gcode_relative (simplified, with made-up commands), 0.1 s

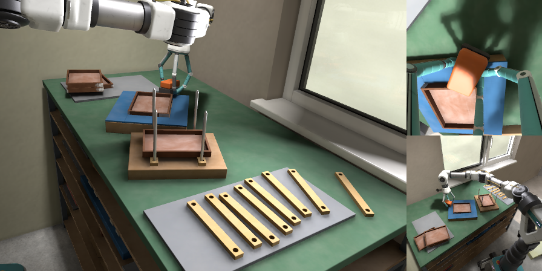R 514 -578 859, -10 11 -99, -68 -73 -1, 36, tips 0 -42 199, 6 14 194, -2 15 193. Base. Camera -722 -490 1290, 88 -16 -44, -14 -99 8

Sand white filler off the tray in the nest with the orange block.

G91 G1 X-1.6 Y-5.9 Z1.5 A0.0 B0.0 C0.0 S20.8
